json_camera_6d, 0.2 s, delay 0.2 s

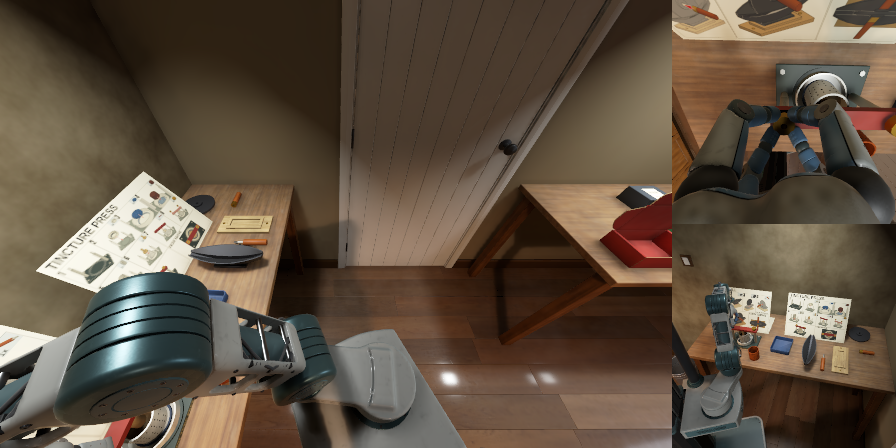R -425 431 374, -1 70 71, 69 -51 51, 21, tips 0 -20 157, 20 0 157, 0 21 157, -21 0 157. Base. Camera 715, 0 -70 -72
{"arm": {"position": [-0.425, 0.431, 0.374], "rotation": [-0.722, -0.497, 0.482, 0.692, -0.507, 0.514], "gripper": 0.021, "thumb": [0.000, -0.020, 0.157], "index": [0.020, 0.000, 0.157], "middle": [0.000, 0.021, 0.157], "ring": [-0.021, 0.000, 0.157]}, "base": [0.000, 0.000, 0.000]}

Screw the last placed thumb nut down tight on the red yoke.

{"arm": {"position": [-0.424, 0.430, 0.374], "rotation": [-0.662, -0.539, 0.522, 0.750, -0.463, 0.472], "gripper": 0.007, "thumb": [0.000, -0.003, 0.148], "index": [-0.004, 0.000, 0.143], "middle": [0.000, -0.004, 0.142], "ring": [0.003, 0.000, 0.143]}, "base": [0.000, 0.000, 0.000]}
